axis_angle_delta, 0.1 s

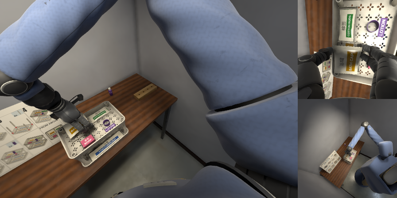R 534 225 213, 27 -6 -96, -84 -50 -21, 84, tips 0 -53 177, 15 53 178, -15 53 178. Base. Head -15 47. Camera 133 -22 709, 66 -18 -73, -27 -96 0

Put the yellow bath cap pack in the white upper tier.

position: 0.1 -0.1 -1.3; rotation: 0.00 -0.96 0.27 0.1; gripper: 8.0; thumb: 0.0 0.1 0.0; index: 0.0 -0.2 0.0; middle: 0.0 -0.1 0.0
base: 0.0 0.0 0.0
head: 0.1 0.0
